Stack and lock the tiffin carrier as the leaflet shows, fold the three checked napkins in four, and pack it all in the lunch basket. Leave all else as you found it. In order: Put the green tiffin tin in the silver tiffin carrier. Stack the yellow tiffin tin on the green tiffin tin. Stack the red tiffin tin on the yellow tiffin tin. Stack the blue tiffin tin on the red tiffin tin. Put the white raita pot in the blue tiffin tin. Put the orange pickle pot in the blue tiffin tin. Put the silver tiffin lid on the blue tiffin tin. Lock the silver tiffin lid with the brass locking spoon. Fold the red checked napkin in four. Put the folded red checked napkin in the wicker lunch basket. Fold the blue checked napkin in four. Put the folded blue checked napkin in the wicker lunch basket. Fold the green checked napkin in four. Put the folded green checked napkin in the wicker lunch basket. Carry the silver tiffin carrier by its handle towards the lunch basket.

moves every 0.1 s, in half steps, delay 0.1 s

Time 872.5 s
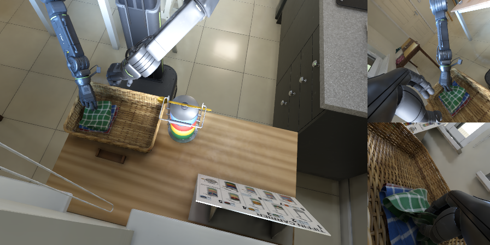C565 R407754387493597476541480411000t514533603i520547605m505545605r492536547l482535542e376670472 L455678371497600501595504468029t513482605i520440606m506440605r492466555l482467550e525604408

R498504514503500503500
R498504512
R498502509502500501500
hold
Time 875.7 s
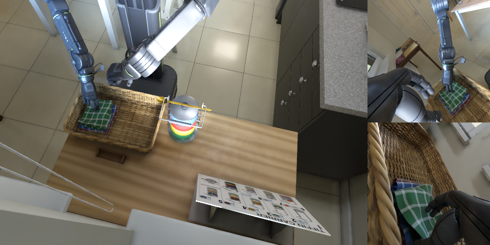C565 R407755392484597484536491407050t512508604i520571605m505571605r492534555l482533550e376671475 L455678371497600501595504468029t513482605i520440606m506440605r492466555l482467550e525604408

hold
hold
R499496504
R499492504
R499490504
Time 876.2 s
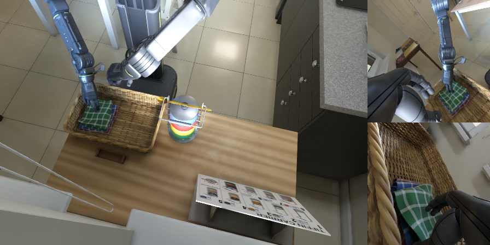C565 R407754392484597484536491407056t512505604i520573605m505573605r492534555l482533550e376671475 L455678371497600501595504468029t513482605i520440606m506440605r492466555l482467550e525604408

R499488504
R499486504
R496486505
R496484505
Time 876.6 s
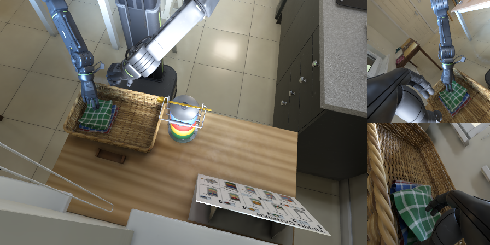C565 R407753393484597484536491407056t512505604i520573605m505574605r492534555l482533550e375671476 L455678371497600501595504468029t513482605i520440606m506440605r492466555l482467550e525604408

R498486506
R499488504
R499490504
R499490504
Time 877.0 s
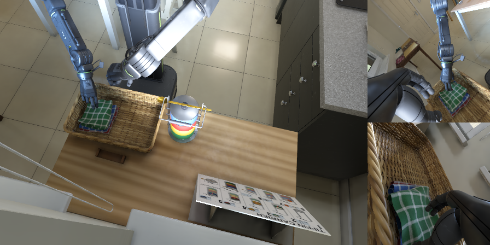C565 R406750393484597484536491407056t512505604i520573605m505574605r492534555l482533550e372671477 L455678371497600501595504468029t513482605i520440606m506440605r492466555l482467550e525604408

R499488504
R498484506
R496480507
R496476507
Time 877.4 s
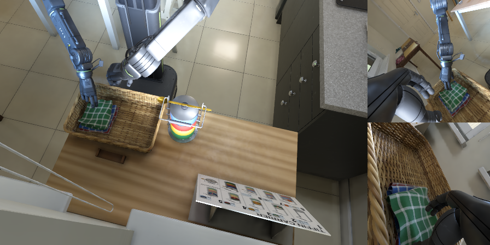C565 R406748394484597484536491407056t512505604i520573605m505574605r492534555l482533550e371671478 L455678371497600501595504468029t513482605i520440606m506440605r492466555l482467550e525604408

R496474507
R496474507
R496476507
R498478506
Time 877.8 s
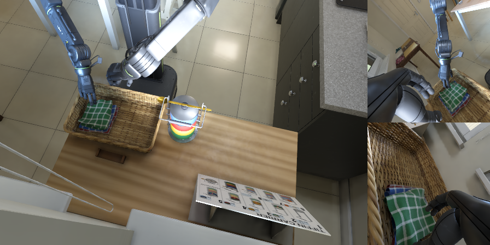C565 R406744395484597484536491407056t512505604i520573605m505574605r492534555l482533550e368670480 L455678371497600501595504468029t513482605i520440606m506440605r492466555l482467550e525604408

R498482506
R497478503
R495472503
R492456504e470490498
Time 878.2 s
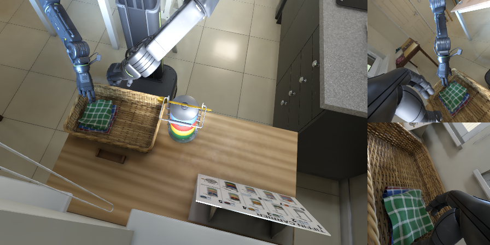C565 R405741395484597484536491407056t512505604i520573605m505574605r492534555l482533550e365670481 L455678371497600501595504468029t513482605i520440606m506440605r492466555l482467550e525604408

R490444505
R490436505
R489436504
R489444504
